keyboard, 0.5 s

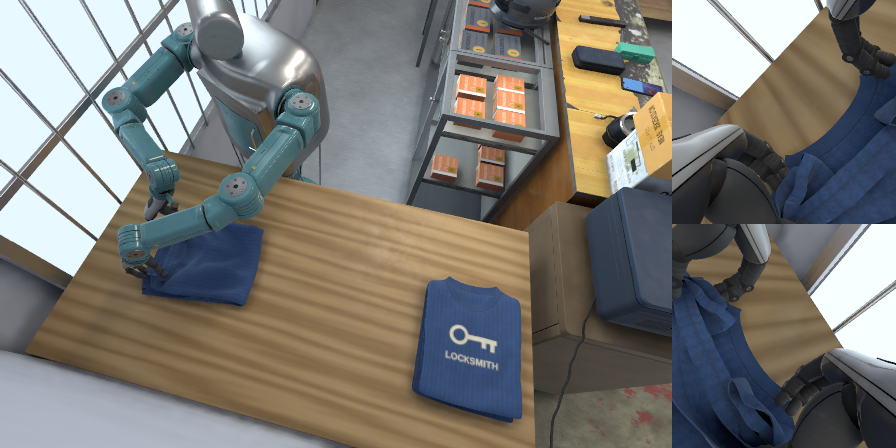R -485 999 550, 27 96 0, -94 26 -23, 42, tips 15 18 124, 21 75 125, 4 76 125. L -504 999 380, 27 95 -13, 95 -29 -13, 42, tips 15 -18 124, 21 -75 125, 4 -75 125. Base. Camera 1045, 4 87 49, 100 -4 0

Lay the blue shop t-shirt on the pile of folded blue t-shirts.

R> a7 r7 k1 j4 x1 L> a7 r7 w1 i1 j4
